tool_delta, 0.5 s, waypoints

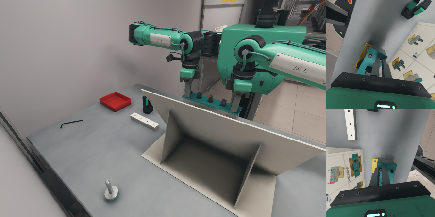R 100 322 603, 0 100 0, 38 0 93, 9. L 255 322 484, 0 100 0, -29 0 -96, 8. Base. Camera 474, -1 55 83, 100 2 0

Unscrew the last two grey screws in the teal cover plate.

R501501499500500430492 L500499499500500429492 B500499500
